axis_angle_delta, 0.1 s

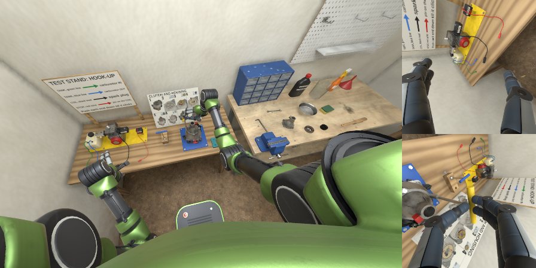R 667 -36 1144, 21 78 -59, 15 57 81, 4, tips 0 -8 144, 12 13 146, -12 13 146. L 425 385 1148, 69 33 -65, -58 -28 -76, 126, tips 0 75 145, 12 -74 147, -12 -74 147. Base. Head -12 58. Camera 101 -14 1834, 52 -11 -85, -21 -98 0

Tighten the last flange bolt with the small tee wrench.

right position: 0.0 -0.3 -0.1; rotation: -0.83 0.51 0.22 0.1; gripper: 0.2; thumb: 0.0 0.0 0.1; index: 0.0 -0.1 0.0; middle: 0.0 -0.2 -0.1
left position: 0.0 0.0 0.0; rotation: -1.00 0.01 0.03 0.1
base: 0.0 0.0 0.0
